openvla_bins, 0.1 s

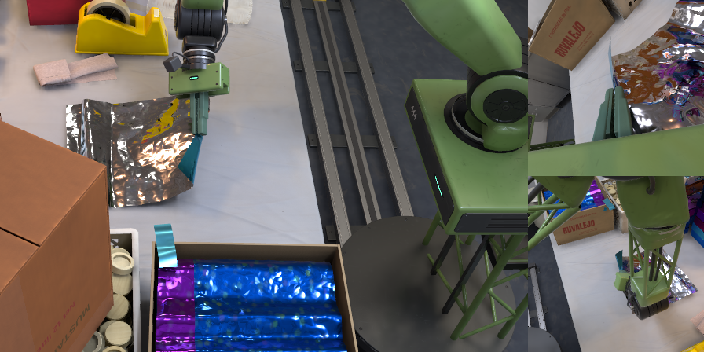R -124 -73 1389, 2 99 -17, -94 7 32, 1. Base. Camera 1821, 13 -66 -74

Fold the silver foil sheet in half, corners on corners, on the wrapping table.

126 125 125 130 133 123 1 128 128 128
